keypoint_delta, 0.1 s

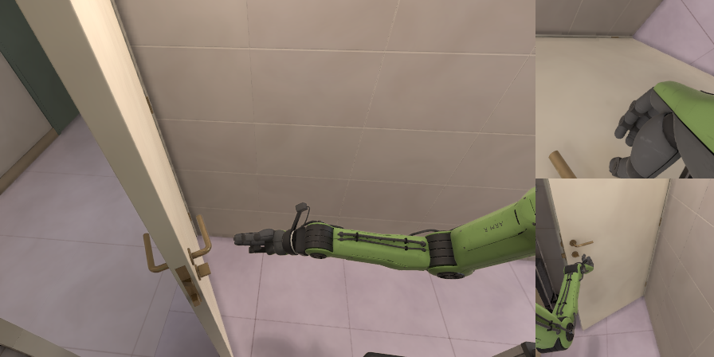R -88 667 414, -100 -4 -5, -6 88 48, 23, tips 15 28 124, 24 65 125, 6 65 125, -10 40 66. Camera 1686, -1 72 69, 100 2 0

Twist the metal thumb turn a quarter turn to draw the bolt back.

R473518465496520527505518510t500500500i500500500m500500500r500500500
